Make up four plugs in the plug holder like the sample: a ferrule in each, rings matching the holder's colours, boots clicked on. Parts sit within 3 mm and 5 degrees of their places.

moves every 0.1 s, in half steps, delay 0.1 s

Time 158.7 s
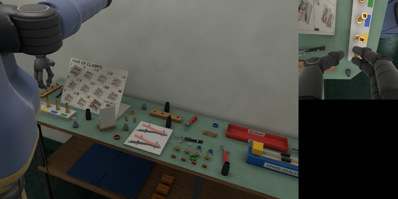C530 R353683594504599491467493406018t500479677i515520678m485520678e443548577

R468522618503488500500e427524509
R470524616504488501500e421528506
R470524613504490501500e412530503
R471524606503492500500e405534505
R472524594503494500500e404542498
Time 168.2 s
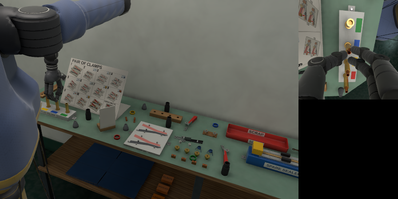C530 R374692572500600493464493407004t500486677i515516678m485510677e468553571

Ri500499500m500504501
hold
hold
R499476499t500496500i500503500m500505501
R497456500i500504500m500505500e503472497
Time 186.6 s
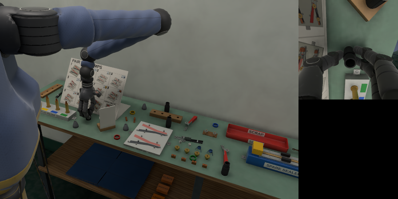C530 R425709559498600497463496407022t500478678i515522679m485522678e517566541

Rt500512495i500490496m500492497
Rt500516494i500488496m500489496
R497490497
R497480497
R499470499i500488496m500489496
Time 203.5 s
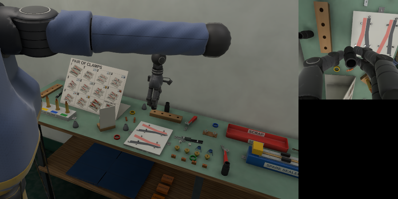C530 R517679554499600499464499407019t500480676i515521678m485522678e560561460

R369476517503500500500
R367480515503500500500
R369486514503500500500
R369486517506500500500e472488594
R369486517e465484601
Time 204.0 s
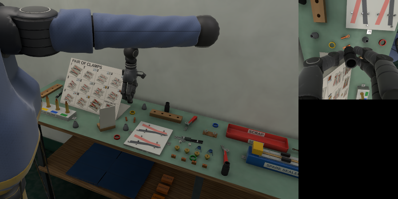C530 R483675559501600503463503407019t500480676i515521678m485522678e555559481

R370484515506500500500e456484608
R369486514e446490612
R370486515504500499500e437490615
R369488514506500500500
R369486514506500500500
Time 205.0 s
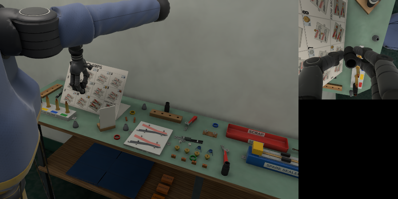C530 R412669568503599512464512408019t500480676i515521678m485522678e514552544

R370492515504500499500
R370494515506500500500e375498573
R369500514506500500500
R373506515e373502555
R390520512503500500500e382478543
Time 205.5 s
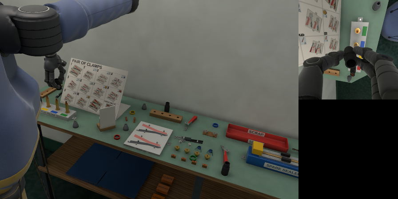C530 R378668573505599515464516408019t500480676i515521678m485522678e478549567

R410528512e383454533
R441538506e418476520
R465548502
R486546500501500501500
R497534500
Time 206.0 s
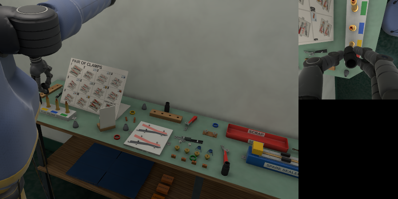C530 R359679575505599516464517408019t500480676i515521678m485522678e451545575

R500516497
R499504496
hold
hold
R497504497
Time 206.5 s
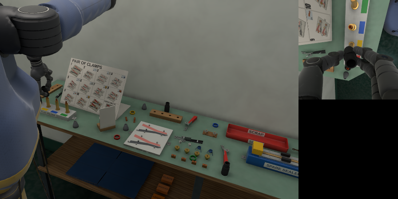C530 R359683575505599516464517408019t500480676i515521678m485522678e450549576

R499512499
R499516499499500501500
R499514499
R497510497
R499506496
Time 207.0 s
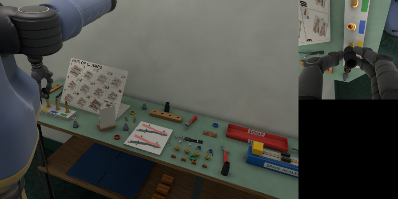C530 R359686576504599516464516408019t500480676i515521678m485522678e450552576

R500504500
R501502501
R500500503496500501500
R500500503490500504500
R501502504482500507500
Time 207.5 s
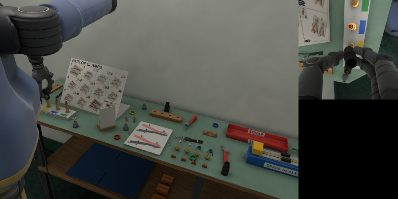C530 R359688576503599513464514408019t500480676i515521678m485522678e451553576

R503502506476500510500
R501500504484500507500
R499498501494500503500e511502497
Rt500513495i500489496e503496500
hold
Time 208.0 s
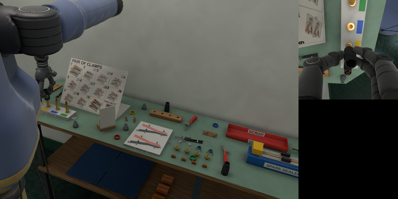C530 R360689577498600501463500407019t500480676i515521678m485522678e458556574

R499502496500500500500
R501516499496500501500
R501532501493500504500
R500542500494500503500
R500542500496500501500
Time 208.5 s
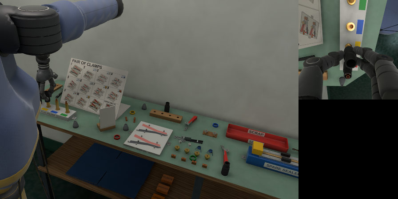C530 R360694577497600497463496407019t500480676i515521678m485522678e459558574

R497536497
R499526499
R499512499
hold
hold
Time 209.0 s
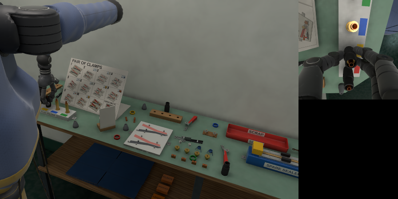C530 R360701578496600496463495407019t500480676i515521678m485522678e459565574

hold
Rt500506498i500494498m500494498
Rt500501500i500499500m500499500
Rt500499500i500502500m500502500
Rt500498500i500503500m500503500
Rt500497500i500504500m500504500
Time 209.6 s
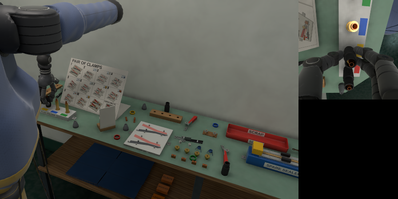C530 R360701578496600496463495407023t500478677i515523678m485524678e459565574

hold
Rt500496500
Rm500499500
hold
Rm500499500
hold
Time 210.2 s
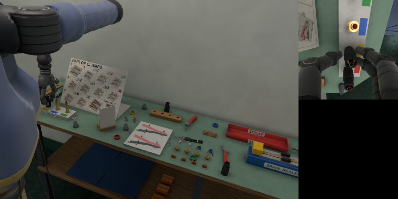C530 R360701578496600496463495407030t500473677i515526678m485526678e459565574

hold
R497474497t500496500i500503500m500503500e499482501
R497448497
R499422496m500503500
R501406496
R514406491e530444490
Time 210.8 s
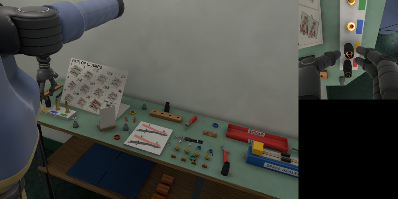C530 R360689577496600496463495407037t500469677i515529678m485529678e460558573

R528418483e537448486
R554432471499504499500e559458477
R575438461499506499500e587464465
R597456450499506499500e604478454
R610468443499508499500e618486443
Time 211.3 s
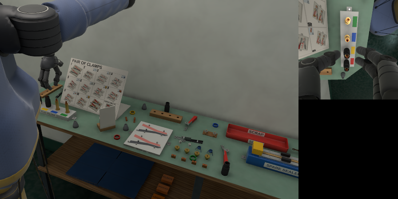C530 R374670571496600497461495408037t500469677i515529678m485529678e475544568

R617478441499510499500e625492433
R616490440499510499500e620502427
R616496443499510499500e620506418
R617500441499512499500e615514409
R618504440499512499500e619518396
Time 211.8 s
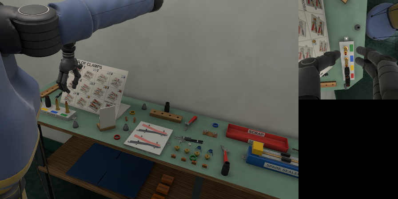C530 R406666556495600497452495412038t500469677i515529678m485529678e506543550

R616504440499512499500e612520389
R611502441499512499500
R607500445500512497500
R601502448500512497500
R597502450499512499500
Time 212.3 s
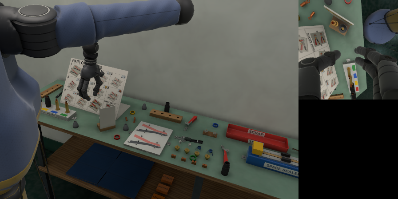C530 R437667541495600498443495418038t500469677i515529678m485529678e536548519

R596502451499512499500
R593502451500512497500
R593502451500512497500
R592502453499512499500
R592502453499512499500
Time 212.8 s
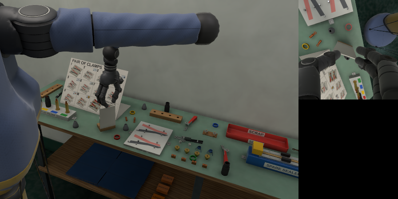C530 R463669528495600498434495425038t500469677i515529678m485529678e555557481

R592502453500512497500e527542347
R596502451500512497500
R597502450501512499500
R606502447500514497500
R614502444500516497500e490514350
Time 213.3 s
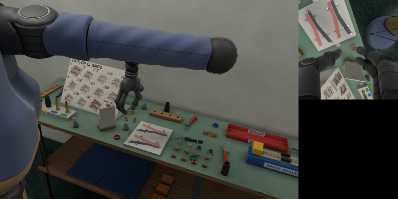C530 R490670516495600498426495433038t500469677i515529678m485529678e561567440

R616502443500516497500e485498359
R618502443500514497500
R618502443500514497500
R617502444500514497500e472500394
R617502444500514497500e471504407
